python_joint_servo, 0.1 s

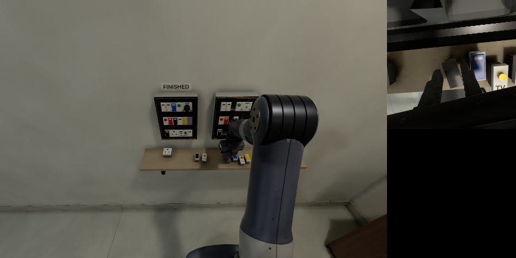R joints 5 38 89 3 44 -18, 546 -35 840, 16 3 -99, 19 -98 0, 31. Torso joints 423. Base. Camera 26 152 1459, 77 -1 -64, -2 -100 0
arm.servo_j([0.093, 0.658, 1.551, 0.060, 0.775, -0.319])
arm.gripper.move(0.031)
torso.move(0.423)
base.move(0.000, 0.000, 0.000)

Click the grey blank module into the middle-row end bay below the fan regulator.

arm.servo_j([0.094, 0.657, 1.550, 0.059, 0.777, -0.320])
arm.gripper.move(0.015)
